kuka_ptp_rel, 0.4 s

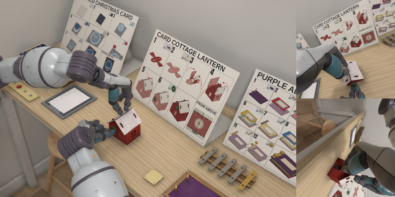R joints 84 35 -56 130 27 -67 -39, 709 23 66, 89 -7 -46, 0 99 -15, 0, tips 21 47 154, 25 66 156, 9 54 88. L joints 112 34 -65 110 50 -94 75, 781 25 131, 2 -14 -99, -99 -12 0, 0, tips 22 -44 153, 24 -71 154, 8 -54 90. Torso joints 292. Base. Camera 150 -786 1006, 53 57 -63, 73 -68 0

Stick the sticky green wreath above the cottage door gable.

R: PTP_REL {A1 0.20, A2 0.16, A3 0.03, A4 -0.11, A5 0.18, A6 -0.15, A7 -0.21}
L: PTP_REL {A1 -0.12, A2 0.02, A3 -0.04, A4 -0.01, A5 -0.11, A6 0.09, A7 0.00}
L: GRIP(2.4)
L: SET_thumb({thumb_x 0.0, thumb_y 1.6, thumb_z 0.6})
L: SET_index({index_x -0.1, index_y -1.7, index_z 0.2})
L: SET_middle({middle_x 0.2, middle_y -0.6, middle_z 2.2})
